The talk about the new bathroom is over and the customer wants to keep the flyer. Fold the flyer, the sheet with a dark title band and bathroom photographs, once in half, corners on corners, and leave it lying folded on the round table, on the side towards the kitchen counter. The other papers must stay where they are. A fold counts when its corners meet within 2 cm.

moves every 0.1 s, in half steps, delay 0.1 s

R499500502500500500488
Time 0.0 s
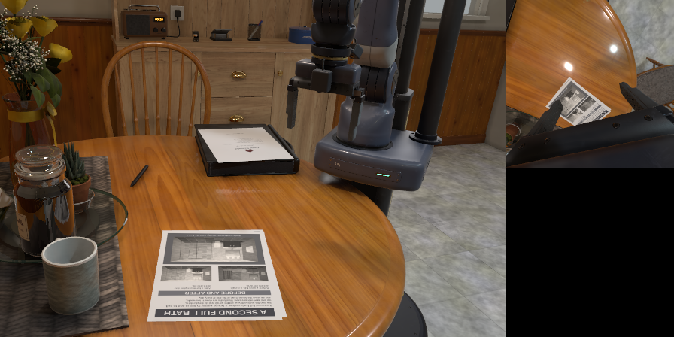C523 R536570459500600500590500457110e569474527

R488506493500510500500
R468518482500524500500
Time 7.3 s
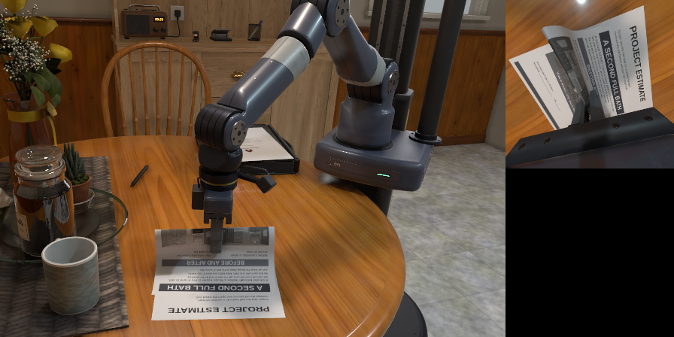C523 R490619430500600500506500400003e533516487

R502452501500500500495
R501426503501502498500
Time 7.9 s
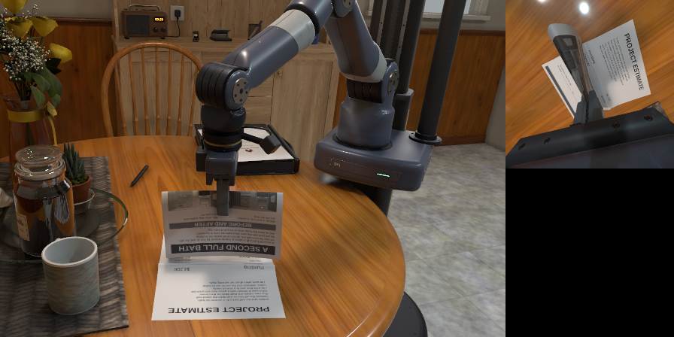C523 R495600437507599509492509401002e537506493

R543476574520528486500
R544486575520528486500
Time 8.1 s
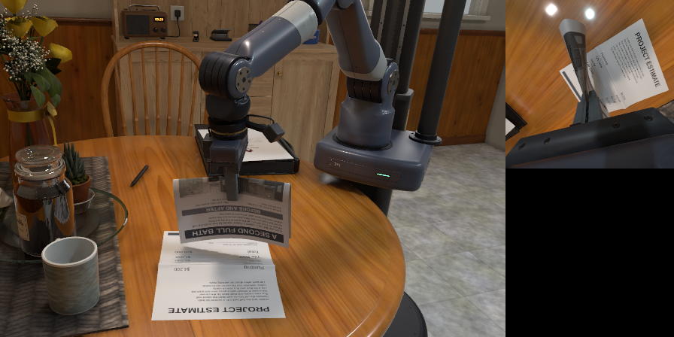C523 R499597445513598515482517403002e538502496

R546494575520530486500
R546500577520530486500
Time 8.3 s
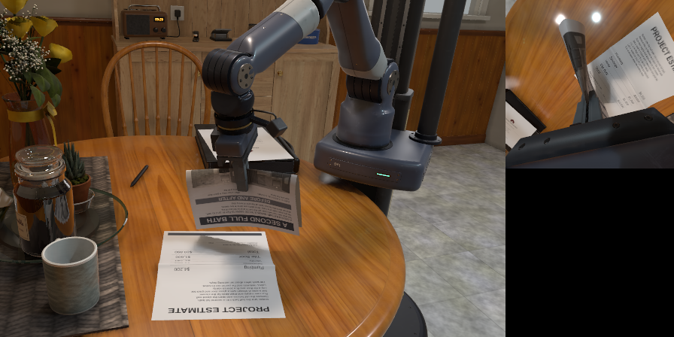C523 R503596451518597519475523406002e538501497

R546504575520528486500
R547508573520528486500
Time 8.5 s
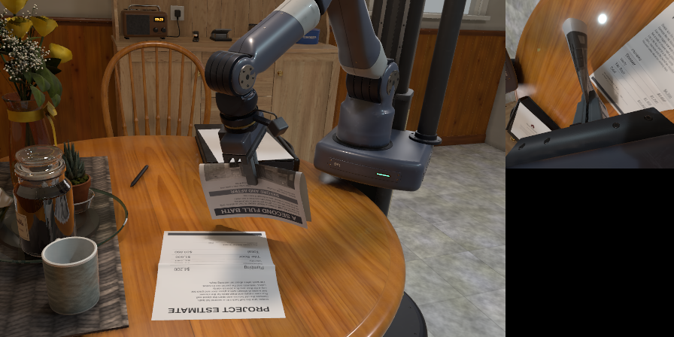C523 R508597459525594524466531411002e539498500

R545512573520528486500
R543516572520528486500
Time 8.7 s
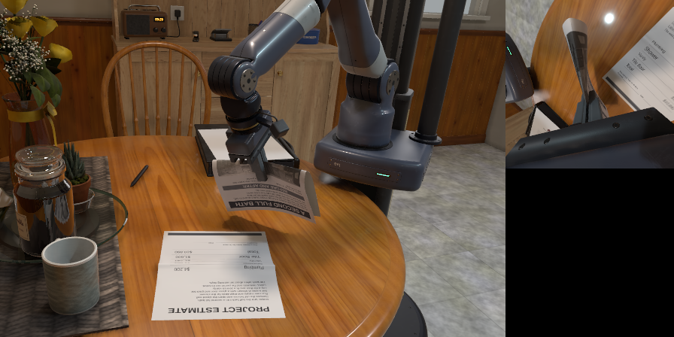C523 R514598469534590528457542420002e538496503

R543520572520530486500
R544522570519530488500
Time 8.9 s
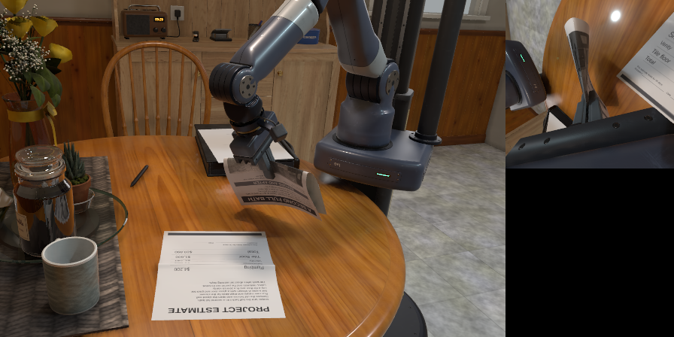C523 R518601477542585531451550428002e537495505

R543526568518528487500
R542532565518528486500
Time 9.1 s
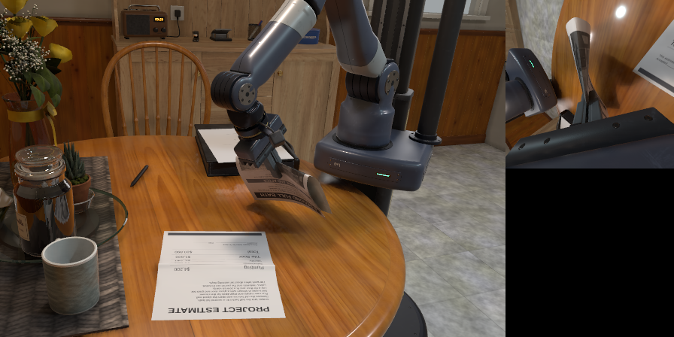C523 R522603482547582531447555435002e537495506

R539538562520528486500
R536544557520530486500
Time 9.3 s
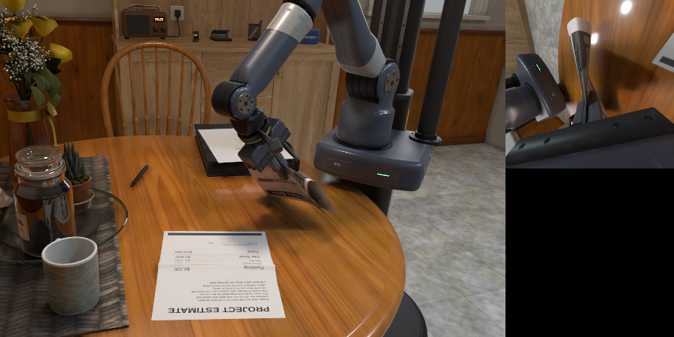C523 R527608491557576532443564448002e532497507

R533550549519528488500
R528556539519528488500
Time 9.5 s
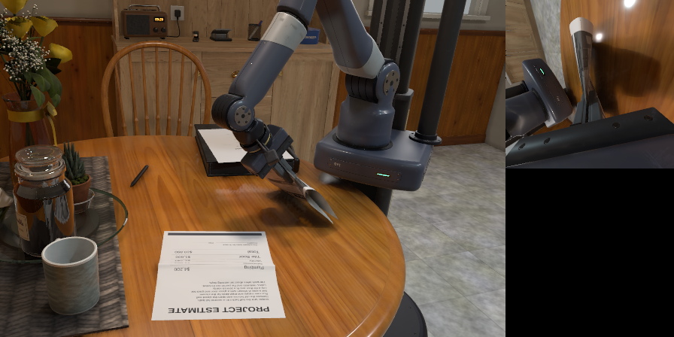C523 R531613496564571531441570460002e528501507

R519552524519528488500
R511540511518528487500
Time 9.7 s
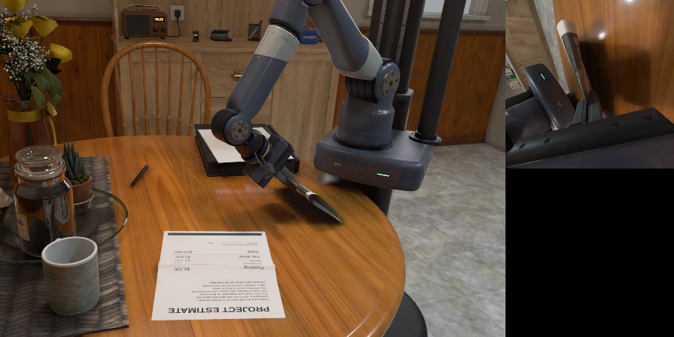C523 R533619499570565529441576472002e523507506

R505520504509518493500
R502506501503506499500
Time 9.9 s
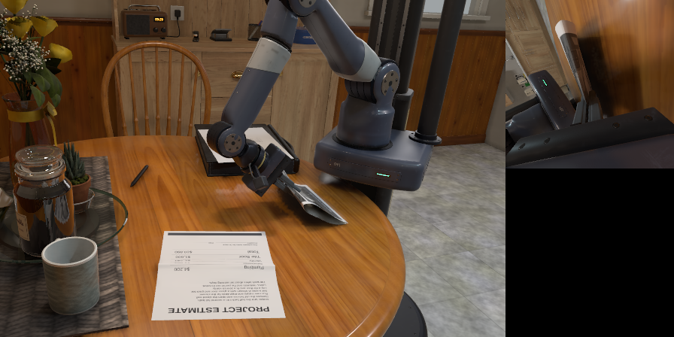C523 R534622499575561526442579479002e520510506

hold
hold
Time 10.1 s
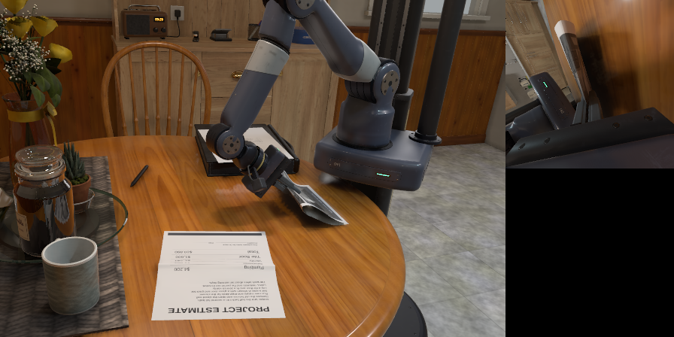C523 R534622499574562526442579480002e520510506

R497498501500500500513
R496498500500500500528
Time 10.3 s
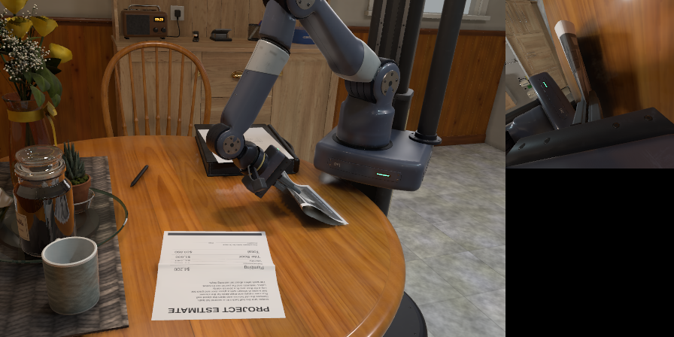C523 R533622499574562526442579480003e520510506

R490498498
R484500496500500500532
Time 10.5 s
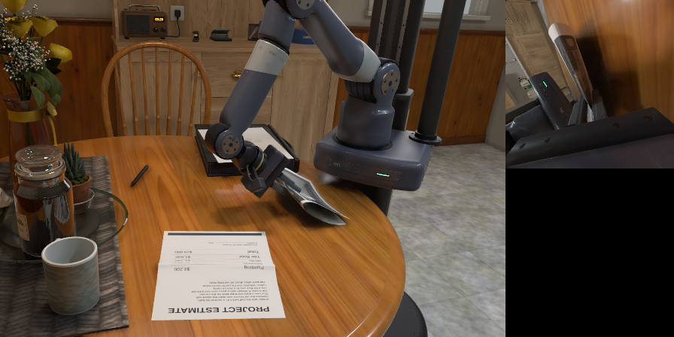C523 R533622499574562526442579480017e519510506

R471500491499500504500
R456498486497500507520
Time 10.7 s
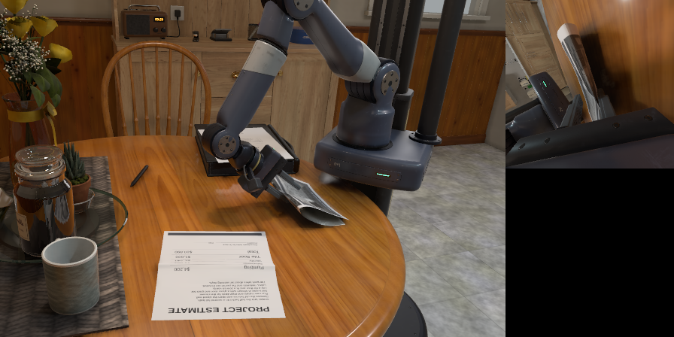C523 R529622498574563526441578479039e519511506

R443494481495500513500
R439492479493498519500
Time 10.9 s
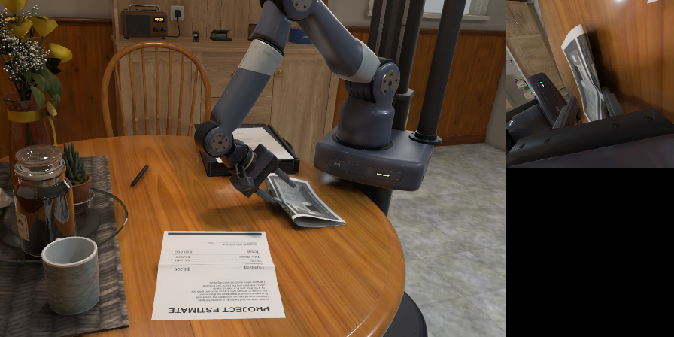C523 R525622496572565525439576479050e518512507

R457492488487486517500
R482492497485474511505
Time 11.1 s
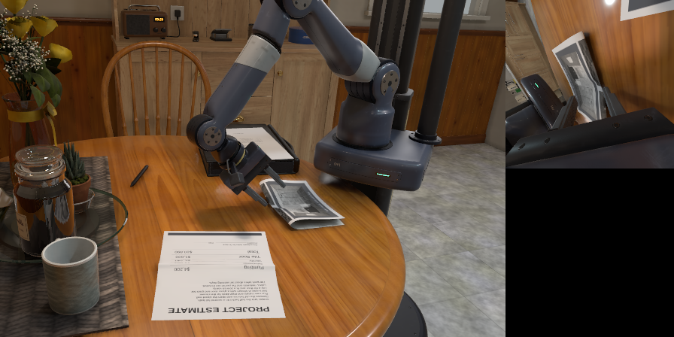C523 R518621494565572524434570472050e519510508

R493492502483468511500
R496490500482466508505
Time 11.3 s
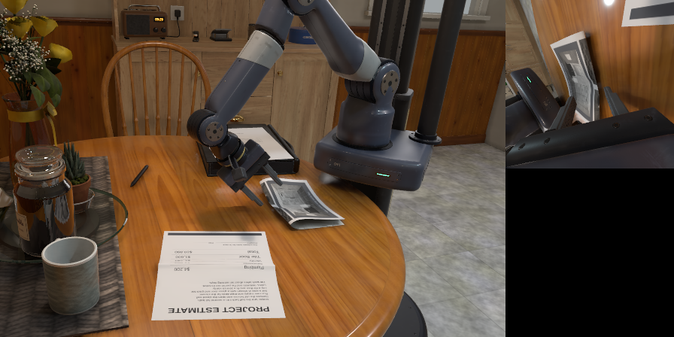C523 R517620494560576527435565460055e521507507

R493486502482466508500
R495486502484468509506
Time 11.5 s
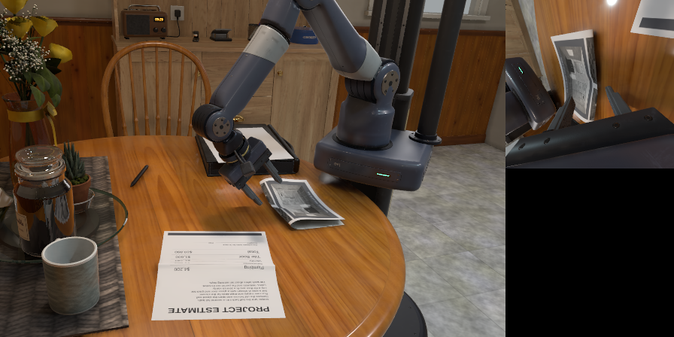C523 R517619494555578529438562451060e523506507

R496486500484468509500
R494488500482466508505
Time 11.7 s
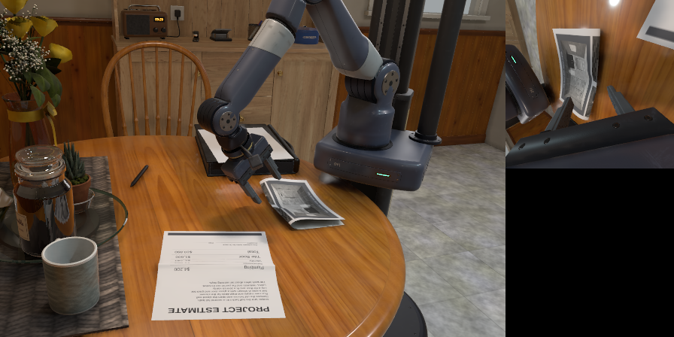C523 R516617494547583530444555437066e527501508

R494488500482468508500
R496486500484468509506
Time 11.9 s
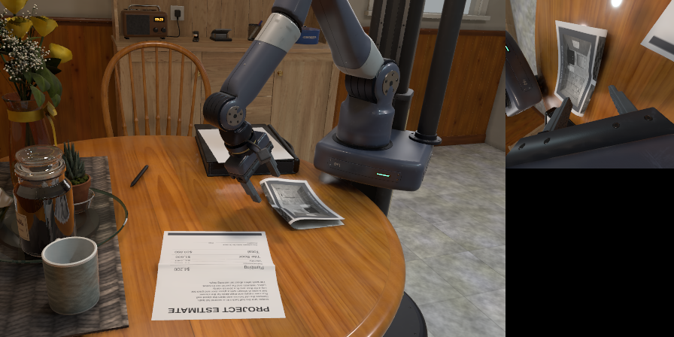C523 R515616494541586530451549427071e530498509

R496486500484468509500
R496488500482468508505
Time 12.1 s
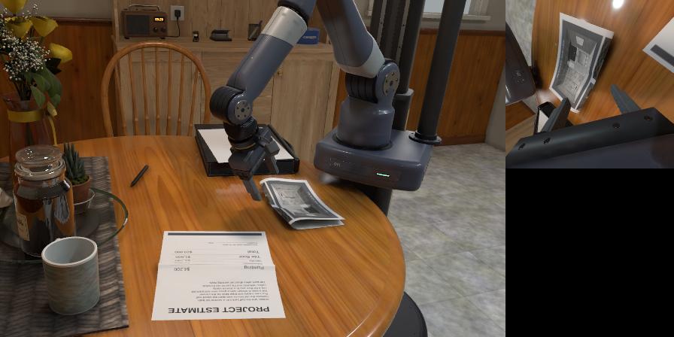C523 R514615494535589529459542419077e533495510

R500488500482468508500
R504488501484468509506
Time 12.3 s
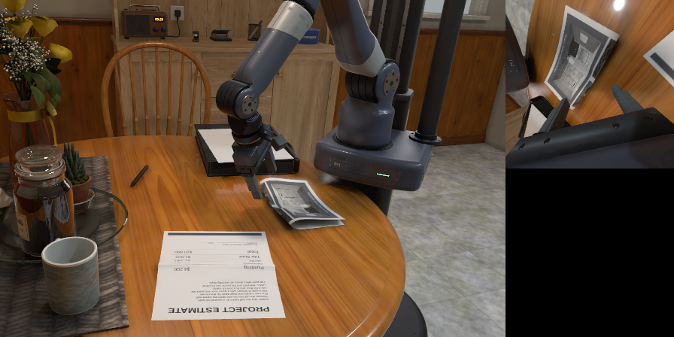C523 R514614494528592527468535412082e535492511

R506494502484466509500
R507500503482468508505
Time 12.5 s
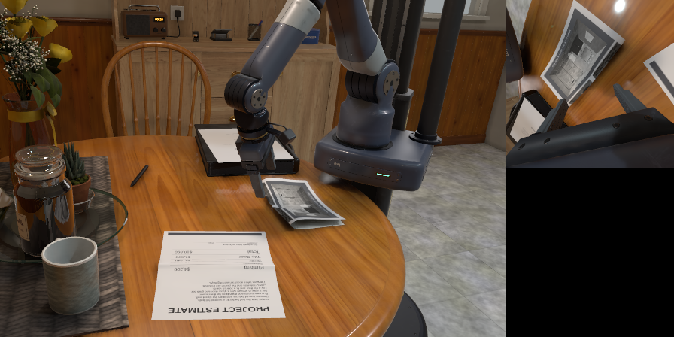C523 R515613494522594524479529407088e539489513

R509504504482468508500
R509504504484468509506
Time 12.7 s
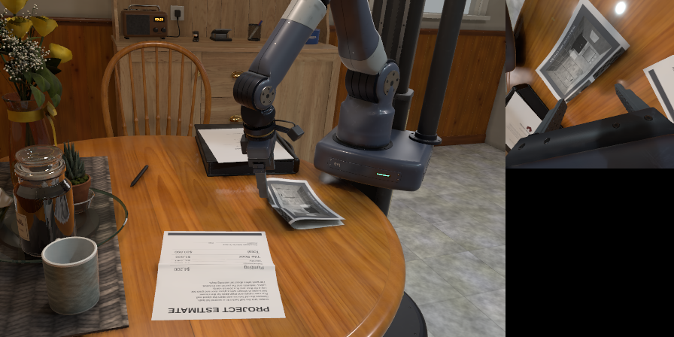C523 R516613494517597520490522403093e541487514

R508506501484468509500
R508508501482468508505
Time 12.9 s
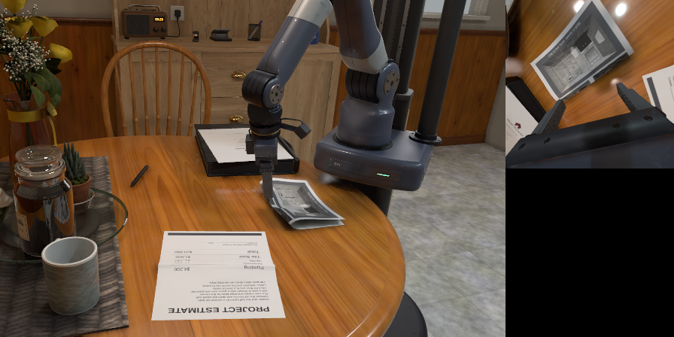C523 R517614494511598516501516401099e543486516

R508508501482466508500
R508508501484468509506
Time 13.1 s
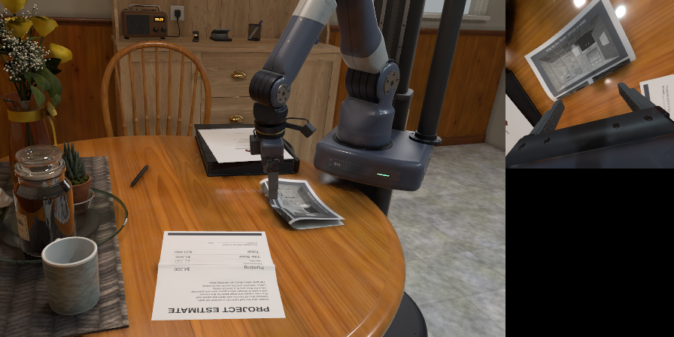C523 R517615494506599510514509401104e545484517

R507506498484468509500
R506504500485470507500
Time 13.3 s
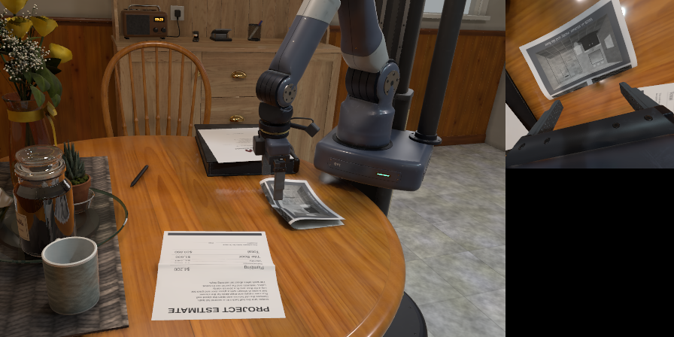C523 R518616494502600505525504403110e546483518

R504506501490482505500
R500506500
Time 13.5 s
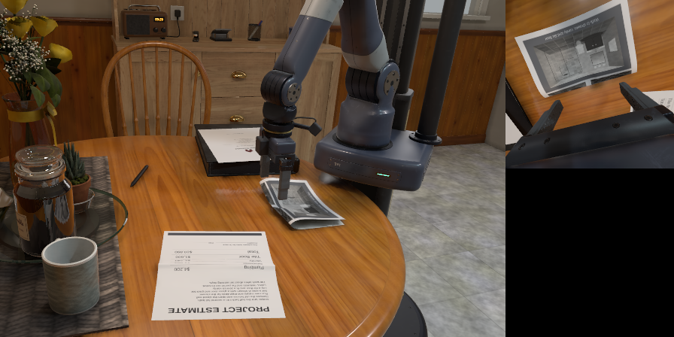C523 R519617494500600500533500406110e546483519

hold
R500500500
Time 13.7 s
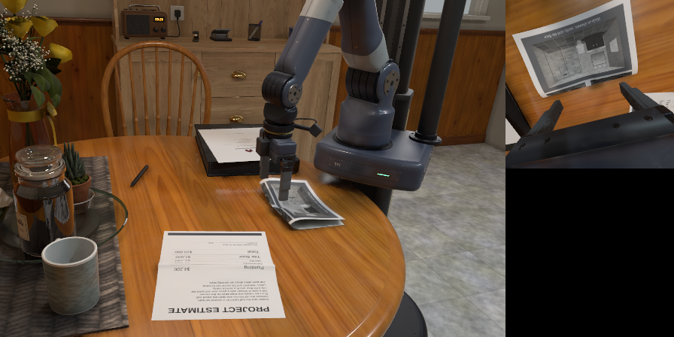C523 R518617494500600500533500406110e546483519

hold
hold
R510512508500502500500
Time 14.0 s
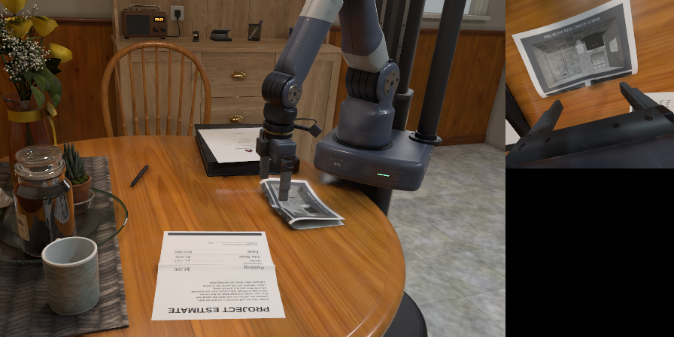C523 R519617494500600500533500405110e546483519

R518524515498504499500
R515534512500504500500
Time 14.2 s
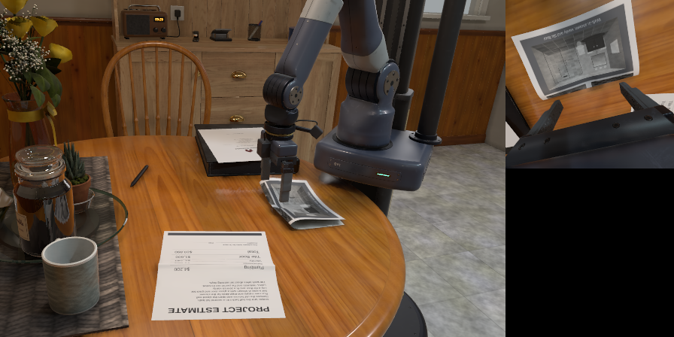C523 R520620495500600500531500405110e545484518

R505538504500502500500
R502538501
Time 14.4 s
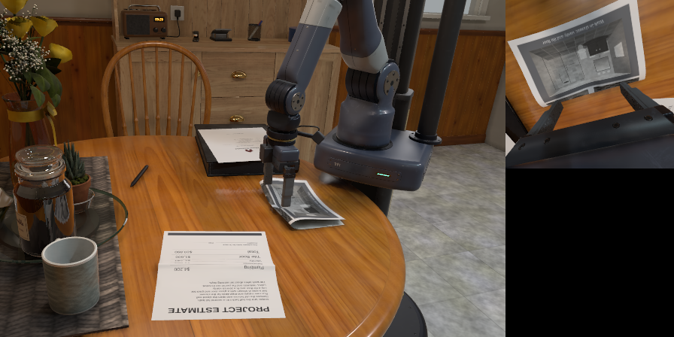C523 R521624496500600500531500405110e542486515

R499532502
R500526500
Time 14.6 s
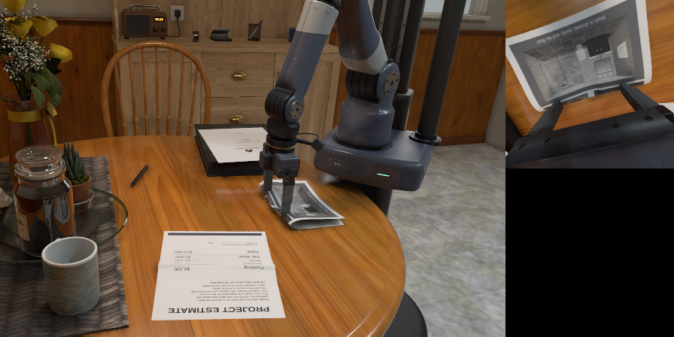C523 R521627496500600500531500405110e541488514

R500520500
R502512501
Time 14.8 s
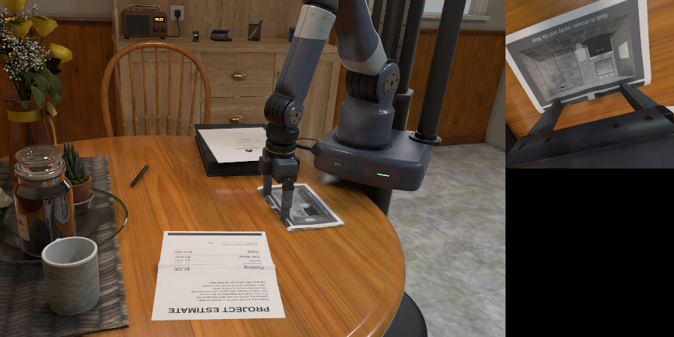C523 R521630496500600500531500405110e538491512

hold
hold
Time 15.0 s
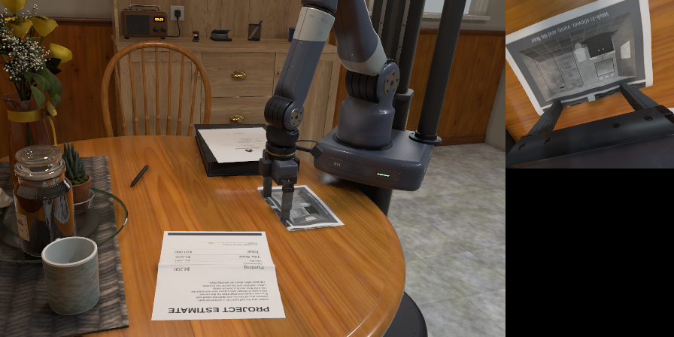C523 R521630496500600500530500405110e538491511

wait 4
R499506502
R499508502
hold
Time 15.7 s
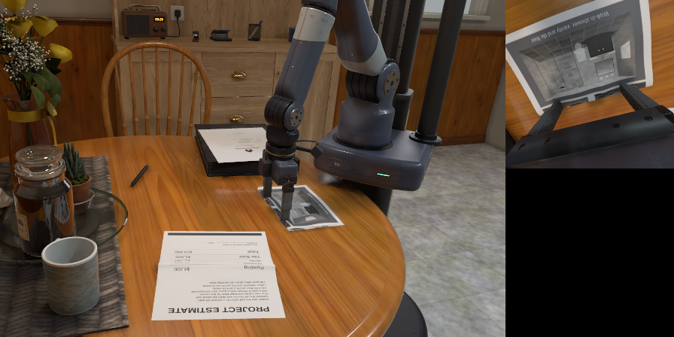C523 R521630496500600500530500405110e538491511

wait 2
R500476500
R499440502
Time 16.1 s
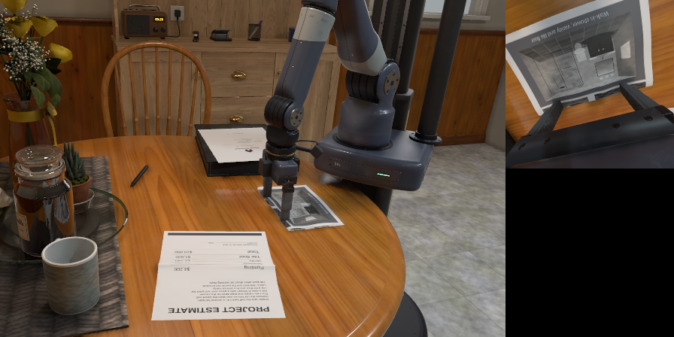C523 R521630496500600500530500405110e539489513

R503412503
R507402503
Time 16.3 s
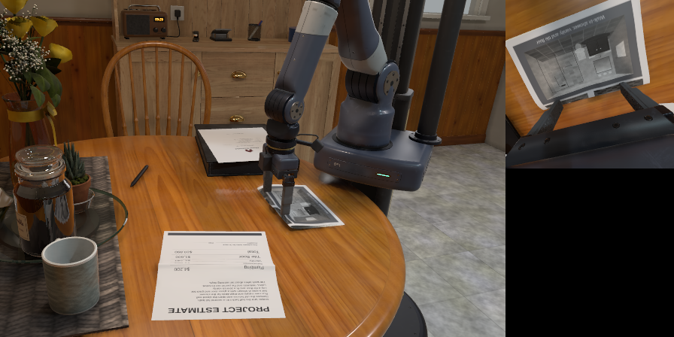C523 R521622496500600500530500405110e545483519

R513400505
R517406506
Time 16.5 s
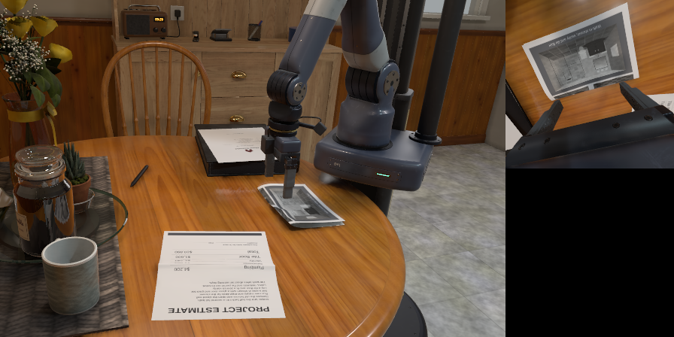C523 R522614496500600500531500405110e550480522

R519422507
R517446506
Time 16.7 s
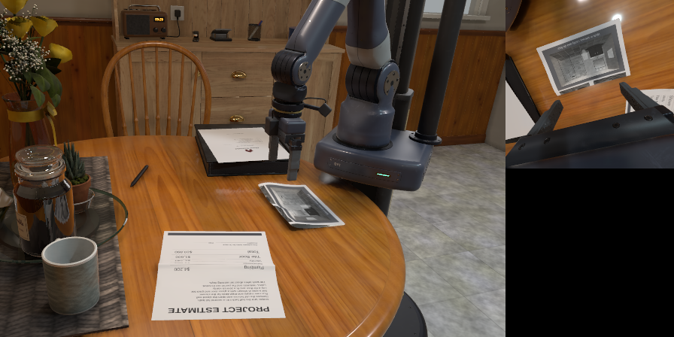C523 R523603497500600499531500405110e558475529

R511474504
R504492501
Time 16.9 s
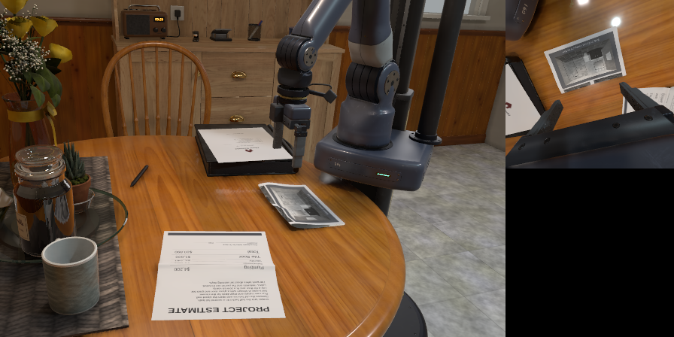C523 R526596497500600499531500405110e564472535

hold
hold
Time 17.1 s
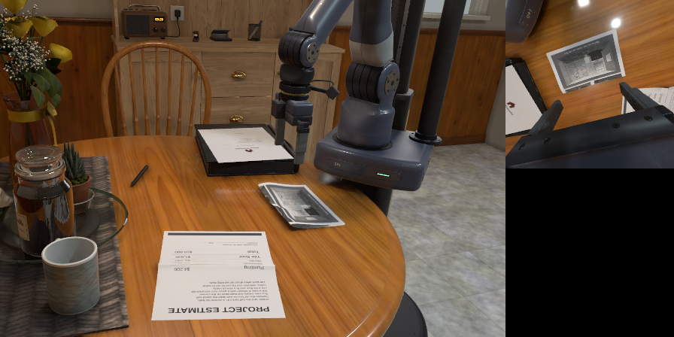C523 R526596497500600500531500405110e564472535

hold
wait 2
R498500499
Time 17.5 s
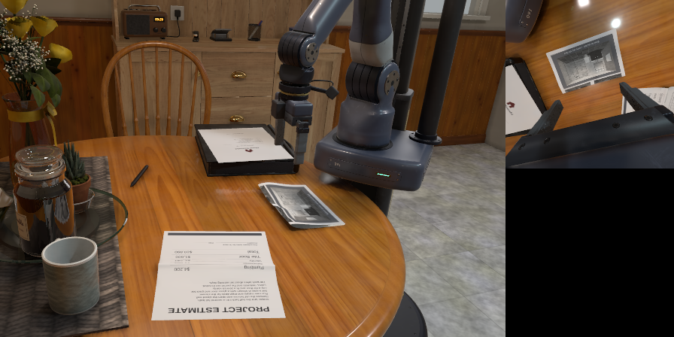C523 R526596497500600500531500405110e564472535

hold
R500500500
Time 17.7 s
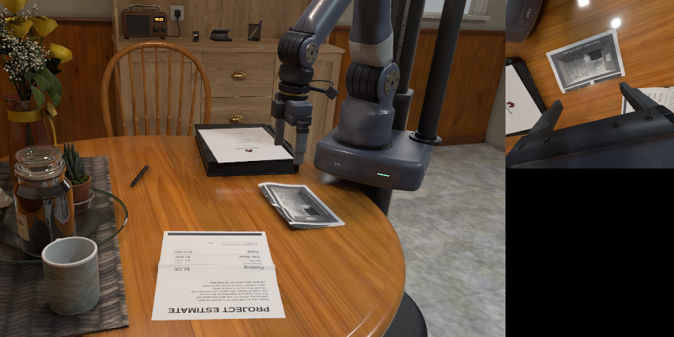C523 R526596497500600500531500405110e564473535

hold
hold
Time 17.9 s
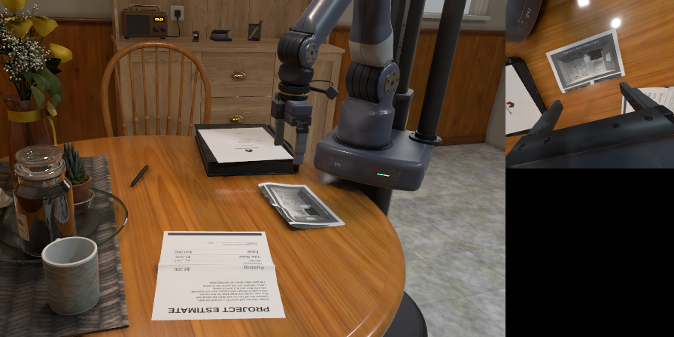C523 R526596497500600500531500405110e564473535

hold
hold
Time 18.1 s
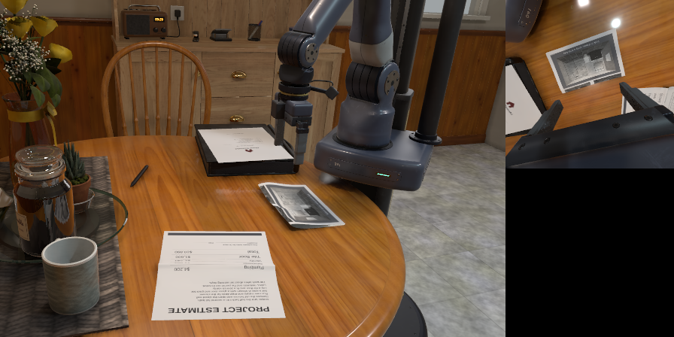C523 R526596497500600500531500405110e564473535

hold
hold
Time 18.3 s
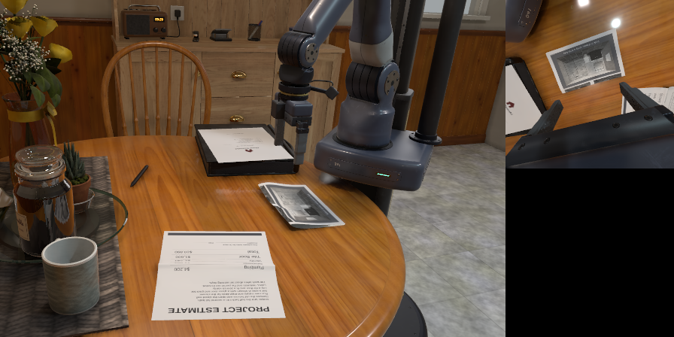C523 R526596497500600500531500405110e564473535

hold
hold
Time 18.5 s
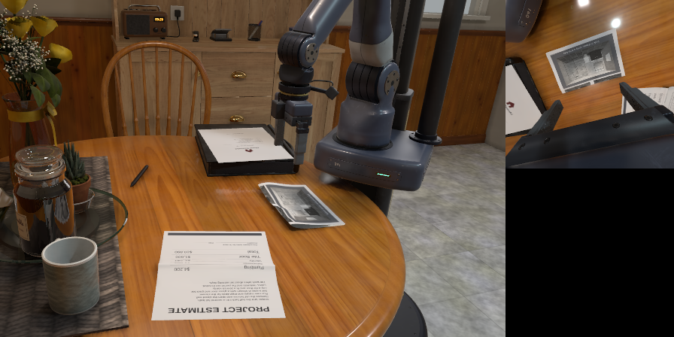C523 R526596497500600500531500405110e564473535

done
